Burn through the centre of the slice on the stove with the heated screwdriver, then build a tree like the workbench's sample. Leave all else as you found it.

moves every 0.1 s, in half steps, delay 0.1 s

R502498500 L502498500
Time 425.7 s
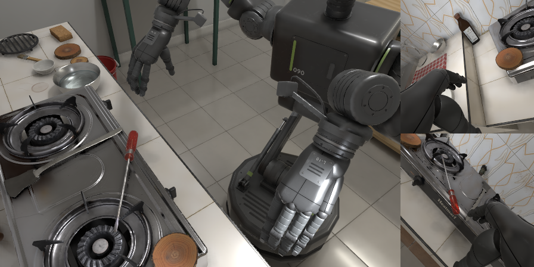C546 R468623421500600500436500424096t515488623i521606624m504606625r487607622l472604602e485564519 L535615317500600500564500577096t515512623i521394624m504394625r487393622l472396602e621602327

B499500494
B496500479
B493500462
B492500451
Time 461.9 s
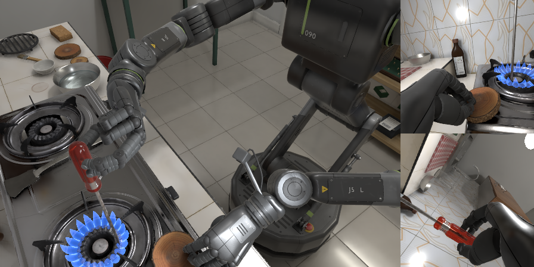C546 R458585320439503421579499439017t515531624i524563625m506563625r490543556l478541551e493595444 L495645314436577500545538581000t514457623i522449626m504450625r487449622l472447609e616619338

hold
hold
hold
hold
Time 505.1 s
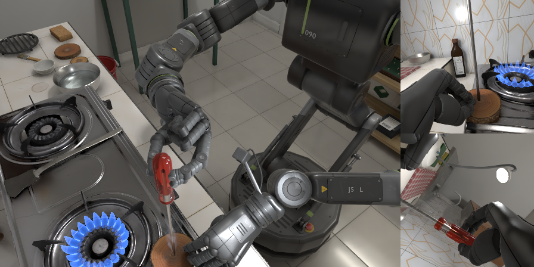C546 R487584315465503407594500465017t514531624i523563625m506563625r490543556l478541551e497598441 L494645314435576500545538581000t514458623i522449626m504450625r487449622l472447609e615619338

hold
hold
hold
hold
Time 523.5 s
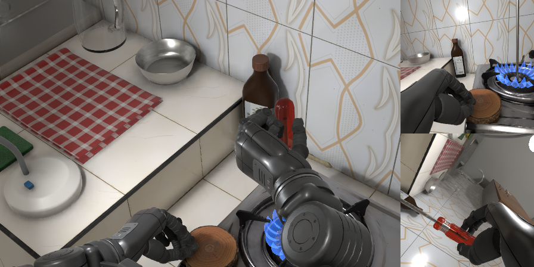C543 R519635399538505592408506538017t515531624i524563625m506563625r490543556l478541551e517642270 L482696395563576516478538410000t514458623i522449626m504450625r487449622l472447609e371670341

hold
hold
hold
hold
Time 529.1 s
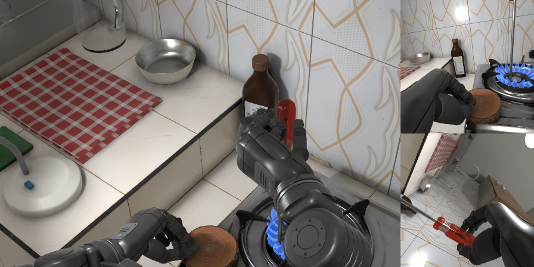C543 R519636399538503592408499538017t515531624i524563625m506563625r490543556l478541551e517645270 L482696395563576516478538410000t514458623i522449626m504450625r487449622l472447609e371670341

hold
hold
hold
hold
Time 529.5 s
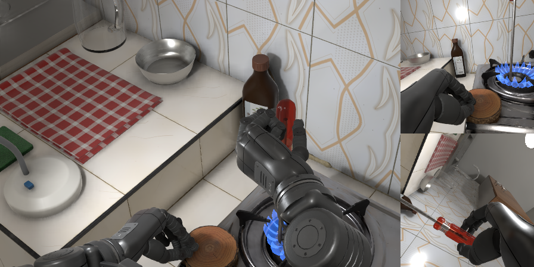C543 R519636399538503592408499538017t515531624i524563625m506563625r490543556l478541551e517645270 L482696395563576516478538410000t514458623i522449626m504450625r487449622l472447609e371670341

hold
hold
hold
hold
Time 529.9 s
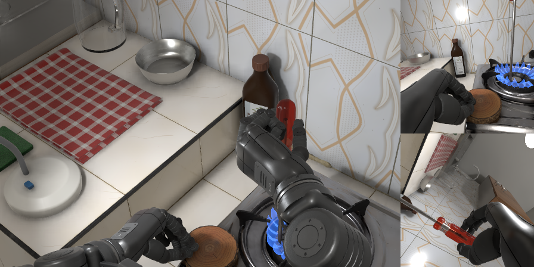C543 R519636399538503592408499538017t515531624i524563625m506563625r490543556l478541551e517645270 L482696395563576516478538410000t514458623i522449626m504450625r487449622l472447609e371670341

hold
hold
hold
hold
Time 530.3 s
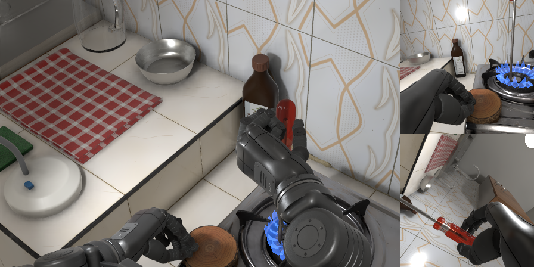C543 R519636399538503592408499538017t515531624i524563625m506563625r490543556l478541551e517645270 L482696395563576516478538410000t514458623i522449626m504450625r487449622l472447609e371670341

hold
hold
hold
hold
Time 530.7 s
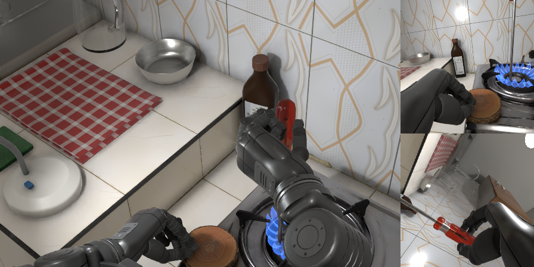C543 R519636399538503592408499538017t515531624i524563625m506563625r490543556l478541551e517645270 L482696395563576516478538410000t514458623i522449626m504450625r487449622l472447609e371670341

hold
hold
hold
hold
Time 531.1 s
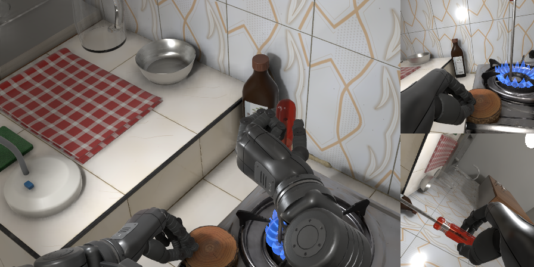C543 R519636399538503592408499538017t515531624i524563625m506563625r490543556l478541551e517645270 L482696395563576516478538410000t514458623i522449626m504450625r487449622l472447609e371670341

hold
hold
hold
hold
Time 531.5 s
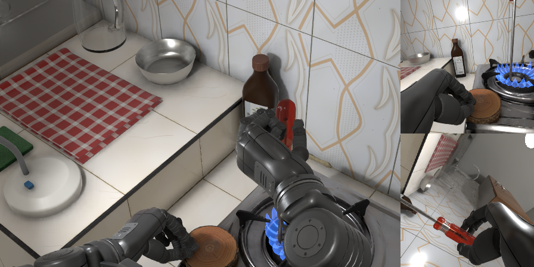C543 R519636399538503592408499538017t515531624i524563625m506563625r490543556l478541551e517645270 L482696395563576516478538410000t514458623i522449626m504450625r487449622l472447609e371670341

hold
hold
hold
hold
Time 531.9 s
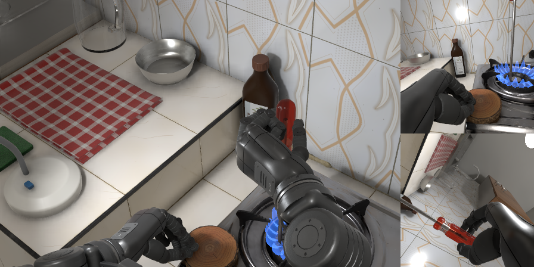C543 R519636399538503592408499538017t515531624i524563625m506563625r490543556l478541551e517645270 L482696395563576516478538410000t514458623i522449626m504450625r487449622l472447609e371670341

hold
hold
hold
hold
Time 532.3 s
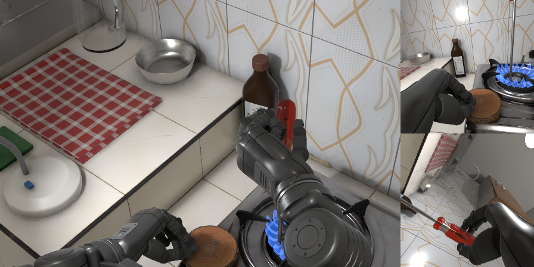C543 R519636399538503592408499538017t515531624i524563625m506563625r490543556l478541551e517645270 L482696395563576516478538410000t514458623i522449626m504450625r487449622l472447609e371670341

hold
hold
hold
hold
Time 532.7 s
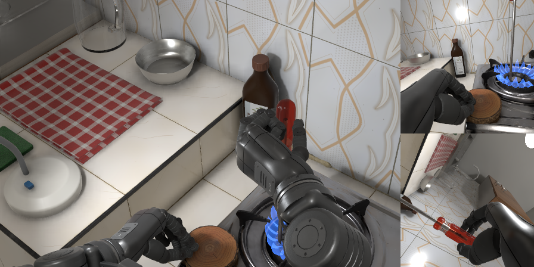C543 R519636399538503592408499538017t515531624i524563625m506563625r490543556l478541551e517645270 L482696395563576516478538410000t514458623i522449626m504450625r487449622l472447609e371670341

hold
hold
hold
hold
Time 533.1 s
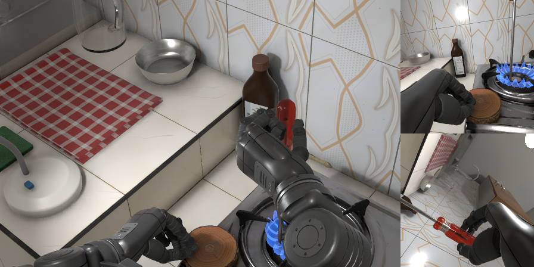C543 R519636399538503592408499538017t515531624i524563625m506563625r490543556l478541551e517645270 L482696395563576516478538410000t514458623i522449626m504450625r487449622l472447609e371670341

Rt501525491m499489496
hold
hold
hold
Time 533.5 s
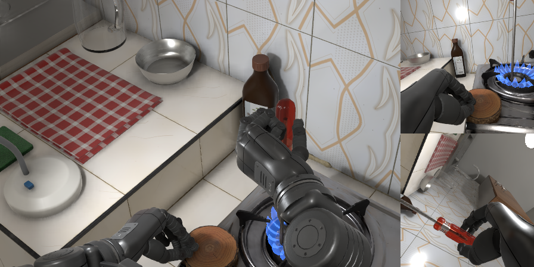C543 R519636399538503592408499538017t515531624i524563625m506564626r490543556l478541551e517645270 L482696395563576516478538410000t514458623i522449626m504450625r487449622l472447609e371670341

hold
hold
hold
hold
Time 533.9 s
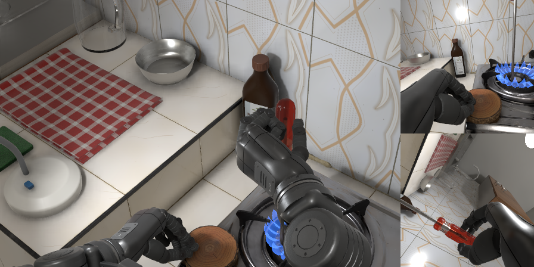C543 R519636399538503592408499538017t515531624i524563625m505564626r490543556l478541551e517645270 L482696395563576516478538410000t514458623i522449626m504450625r487449622l472447609e371670341

hold
hold
hold
hold
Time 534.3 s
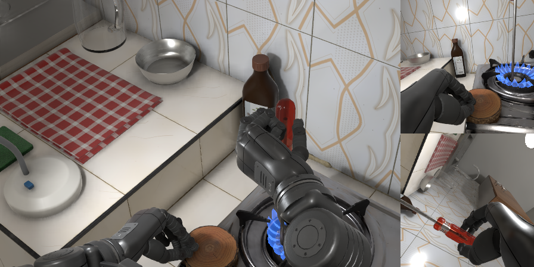C543 R519636399538503592408499538017t515531624i524563625m505564626r490543556l478541551e517645270 L482696395563576516478538410000t514458623i522449626m504450625r487449622l472447609e371670341

hold
hold
hold
hold
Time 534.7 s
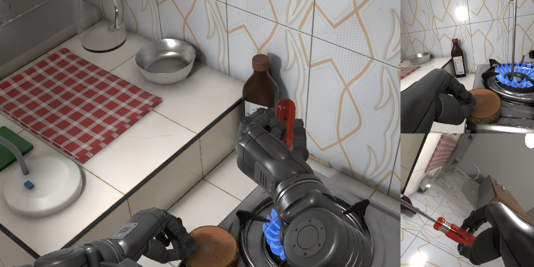C543 R519636399538503592408499538017t515531624i524563625m505564626r490543556l478541551e517645270 L482696395563576516478538410000t514458623i522449626m504450625r487449622l472447609e371670341

hold
hold
hold
hold
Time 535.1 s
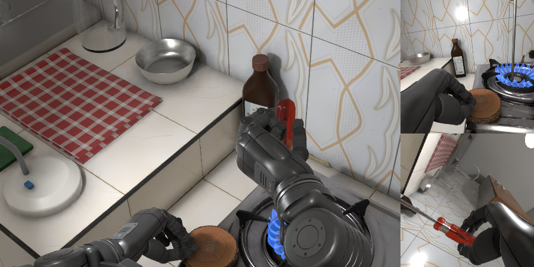C543 R519636399538503592408499538017t515531624i524563625m505564626r490543556l478541551e517645270 L482696395563576516478538410000t514458623i522449626m504450625r487449622l472447609e371670341

hold
hold
hold
hold
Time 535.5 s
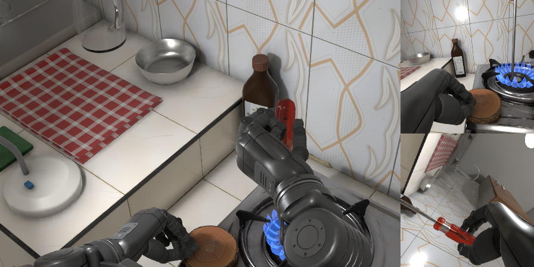C543 R519636399538503592408499538017t515531624i524563625m505564626r490543556l478541551e517645270 L482696395563576516478538410000t514458623i522449626m504450625r487449622l472447609e371670341

hold
hold
hold
hold
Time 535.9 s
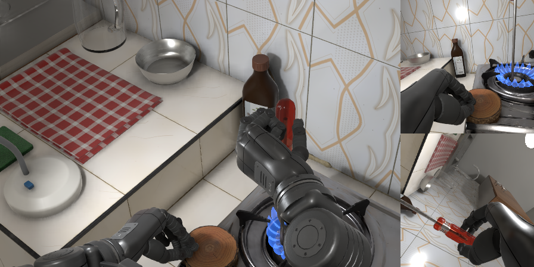C543 R519636399538503592408499538017t515531624i524563625m505564626r490543556l478541551e517645270 L482696395563576516478538410000t514458623i522449626m504450625r487449622l472447609e371670341

Rt503524491m500488495
hold
hold
hold
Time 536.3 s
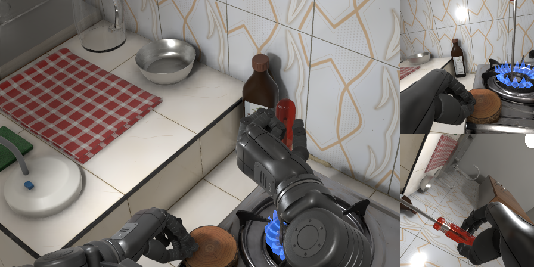C543 R519636399538503592408499538017t515531624i524563625m506563626r490543556l478541551e517645270 L482696395563576516478538410000t514458623i522449626m504450625r487449622l472447609e371670341

hold
hold
hold
hold
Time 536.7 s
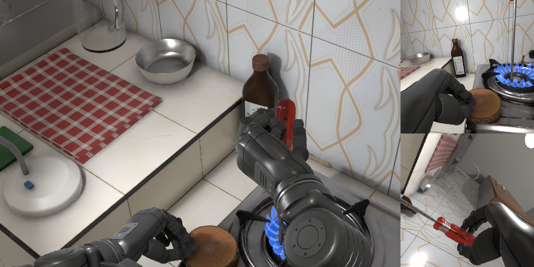C543 R519636399538503592408499538017t515531624i524563625m506563626r490543556l478541551e517645270 L482696395563576516478538410000t514458623i522449626m504450625r487449622l472447609e371670341

hold
hold
hold
hold
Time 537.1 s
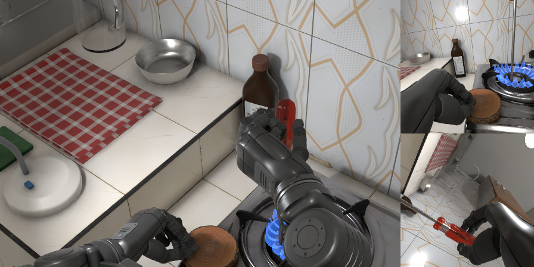C543 R519636399538503592408499538017t515531624i524563625m506563626r490543556l478541551e517645270 L482696395563576516478538410000t514458623i522449626m504450625r487449622l472447609e371670341

hold
hold
hold
hold
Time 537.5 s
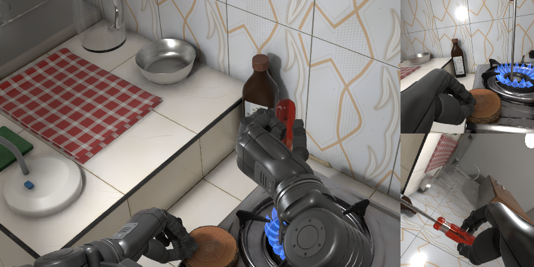C543 R519636399538503592408499538017t515531624i524563625m506563626r490543556l478541551e517645270 L482696395563576516478538410000t514458623i522449626m504450625r487449622l472447609e371670341

hold
hold
hold
hold
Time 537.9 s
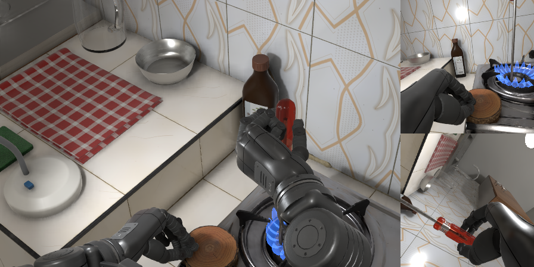C543 R519636399538503592408499538017t515531624i524563625m506563626r490543556l478541551e517645270 L482696395563576516478538410000t514458623i522449626m504450625r487449622l472447609e371670341

hold
hold
hold
hold
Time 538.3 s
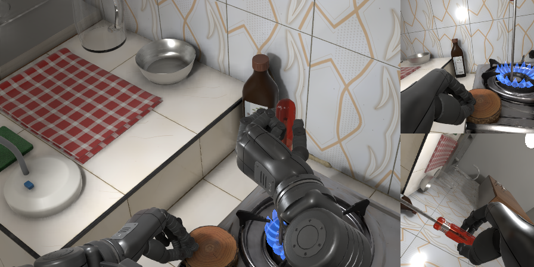C543 R519636399538503592408499538017t515531624i524563625m506563626r490543556l478541551e517645270 L482696395563576516478538410000t514458623i522449626m504450625r487449622l472447609e371670341

hold
hold
hold
hold
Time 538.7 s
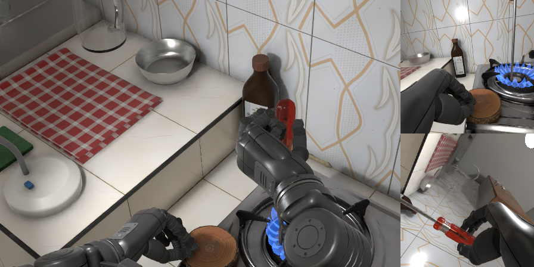C543 R519636399538503592408499538017t515531624i524563625m506563626r490543556l478541551e517645270 L482696395563576516478538410000t514458623i522449626m504450625r487449622l472447609e371670341

hold
hold
hold
hold
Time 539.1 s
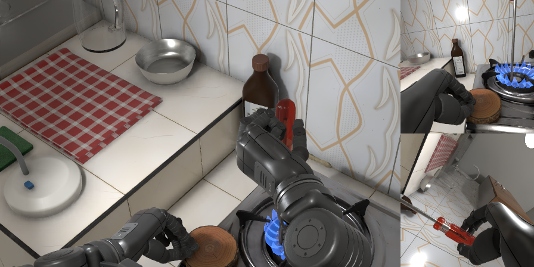C543 R519636399538503592408499538017t515531624i524563625m506563626r490543556l478541551e517645270 L482696395563576516478538410000t514458623i522449626m504450625r487449622l472447609e371670341

hold
hold
hold
hold
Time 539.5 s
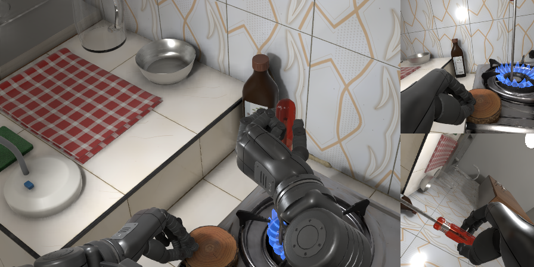C543 R519636399538503592408499538017t515531624i524563625m506563626r490543556l478541551e517645270 L482696395563576516478538410000t514458623i522449626m504450625r487449622l472447609e371670341

hold
hold
hold
hold
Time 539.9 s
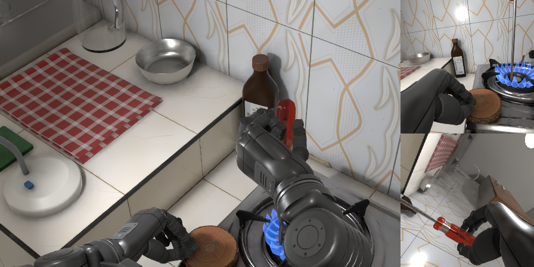C543 R519636399538503592408499538017t515531624i524563625m506563626r490543556l478541551e517645270 L482696395563576516478538410000t514458623i522449626m504450625r487449622l472447609e371670341

hold
hold
hold
hold
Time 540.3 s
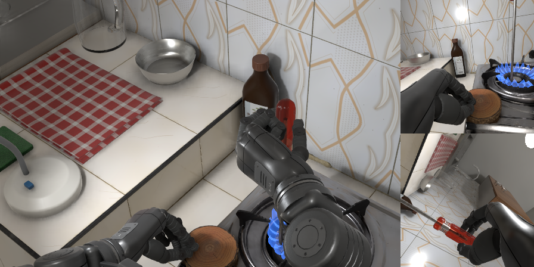C543 R519636399538503592408499538017t515531624i524563625m506563626r490543556l478541551e517645270 L482696395563576516478538410000t514458623i522449626m504450625r487449622l472447609e371670341

hold
hold
hold
hold
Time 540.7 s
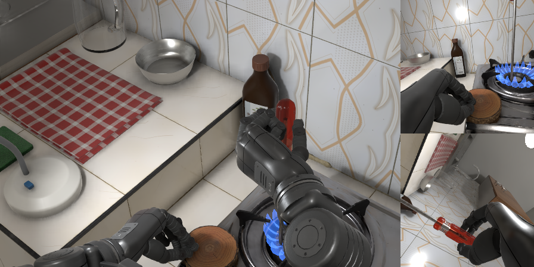C543 R519636399538503592408499538017t515531624i524563625m506563626r490543556l478541551e517645270 L482696395563576516478538410000t514458623i522449626m504450625r487449622l472447609e371670341

hold
hold
hold
hold
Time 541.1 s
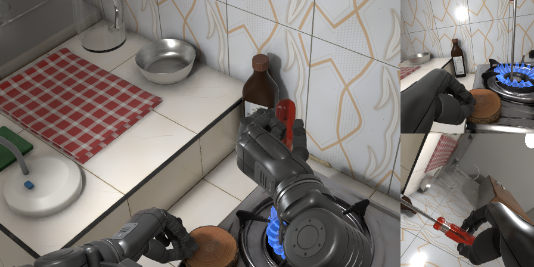C543 R519636399538503592408499538017t515531624i524563625m506563626r490543556l478541551e517645270 L482696395563576516478538410000t514458623i522449626m504450625r487449622l472447609e371670341

hold
hold
hold
hold
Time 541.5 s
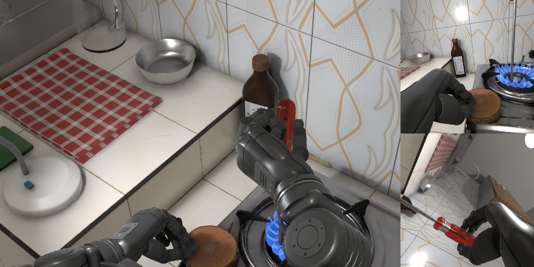C543 R519636399538503592408499538017t515531624i524563625m506563626r490543556l478541551e517645270 L482696395563576516478538410000t514458623i522449626m504450625r487449622l472447609e371670341

hold
hold
hold
hold
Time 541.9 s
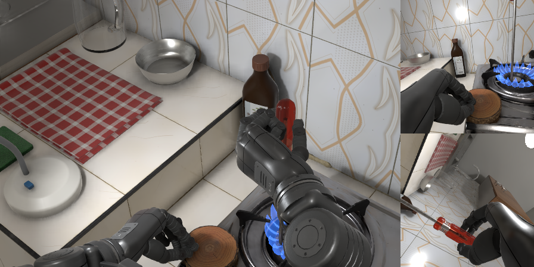C543 R519636399538503592408499538017t515531624i524563625m506563626r490543556l478541551e517645270 L482696395563576516478538410000t514458623i522449626m504450625r487449622l472447609e371670341

hold
hold
hold
hold
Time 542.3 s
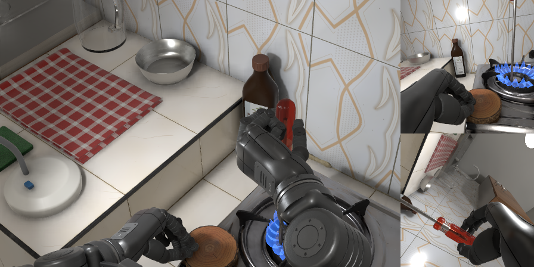C543 R519636399538503592408499538017t515531624i524563625m506563626r490543556l478541551e517645270 L482696395563576516478538410000t514458623i522449626m504450625r487449622l472447609e371670341

hold
hold
hold
hold
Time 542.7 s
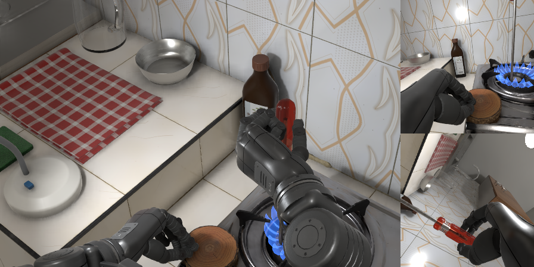C543 R519636399538503592408499538017t515531624i524563625m506563626r490543556l478541551e517645270 L482696395563576516478538410000t514458623i522449626m504450625r487449622l472447609e371670341

hold
hold
hold
hold
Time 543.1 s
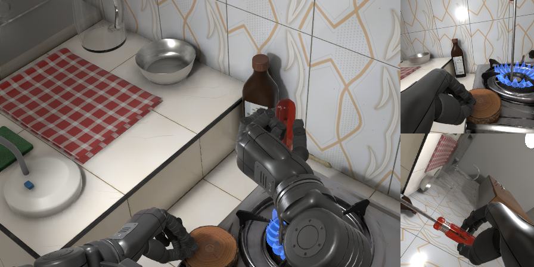C543 R519636399538503592408499538017t515531624i524563625m506563626r490543556l478541551e517645270 L482696395563576516478538410000t514458623i522449626m504450625r487449622l472447609e371670341

hold
hold
hold
hold
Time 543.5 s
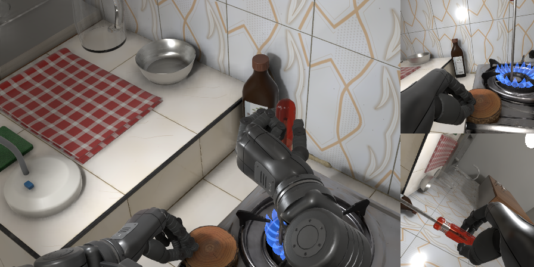C543 R519636399538503592408499538017t515531624i524563625m506563626r490543556l478541551e517645270 L482696395563576516478538410000t514458623i522449626m504450625r487449622l472447609e371670341

hold
hold
hold
hold
